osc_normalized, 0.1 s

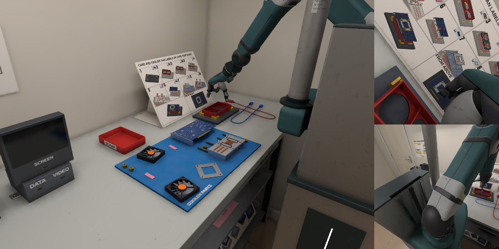R 214 587 95, 23 1 -97, -3 100 1, 60, tips 15 -5 124, 15 97 126, 6 44 75. Base. Camera -760 23 478, 72 55 -43, 61 -79 2

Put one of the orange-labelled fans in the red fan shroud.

[-0.117, -0.029, -0.010, -0.008, 0.011, 0.043, -0.17, 0.000, 0.000, 0.000, 0.000, 0.000, 0.000, 0.000, 0.000, 0.000, 0.000, 0.000, 0.000]
